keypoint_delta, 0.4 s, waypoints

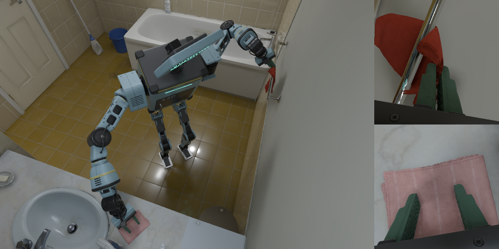R -274 1220 205, 36 87 -35, -69 0 -72, 46. L 547 905 1085, 72 69 -5, 69 -73 -4, 4. Camera 2039, 0 82 57, 100 0 0

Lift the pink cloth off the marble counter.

R501504499501500506495500499 L482522519455543480456529485
